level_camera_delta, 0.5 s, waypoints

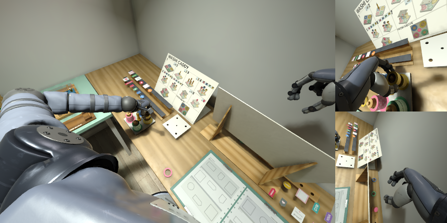R 388 284 254, 1 100 0, -8 0 100, 35, tips 15 22 124, 24 72 125, 7 71 125, -10 40 66, -22 39 60. L -128 635 476, 0 100 0, -34 0 -94, 37, tips 15 -20 124, 24 -72 125, 6 -72 125, -10 -42 56, -22 -42 51. Base. Head 30 52. Camera 726, 0 79 61, 100 0 0

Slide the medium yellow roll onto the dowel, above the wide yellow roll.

R500500500500500500499t500500500i500500500r500500500l500501500 L500522500500500500503t500502500i500498500m500498500r500501500l500500500 B500500500 E499500
